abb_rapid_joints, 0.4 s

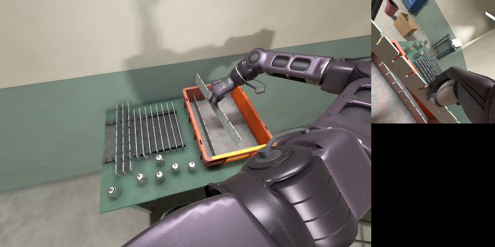R joints 28 91 -47 99 131 -54 -95, 389 -366 204, 22 2 -97, 19 98 6, 0, tips 13 34 104, 20 45 105, 5 46 105, -8 36 47, -18 35 43. Torso joints 771. Base. Head -33 56. Camera 109 -43 660, 47 -30 -83, -55 -84 0
MoveAbsJ [28.5,91.1,-46.8,98.7,131.5,-53.8,-95.2], vmax, fine, tool0;
g_MoveTo 0.0;
Set_thumb [12.7,34.2,104.0];
Set_index [20.3,45.4,104.9];
Set_middle [5.0,45.6,104.9];
Set_ring [-8.4,35.6,47.1];
Set_little [-18.1,34.9,42.6];
Set_torso [770.7];
Set_base [0.0,0.0,0.0];
Set_head [-33.2,55.9];

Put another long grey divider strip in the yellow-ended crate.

MoveAbsJ [27.9,92.6,-47.6,97.0,134.4,-54.9,-99.1], vmax, fine, tool0;
Set_thumb [13.5,43.4,100.5];
Set_index [19.1,40.7,103.1];
Set_middle [4.7,41.1,102.9];
Set_ring [-8.4,35.7,46.9];
Set_little [-17.4,34.2,43.1];
Set_base [-0.1,0.0,0.0];
Set_head [-33.0,55.9];
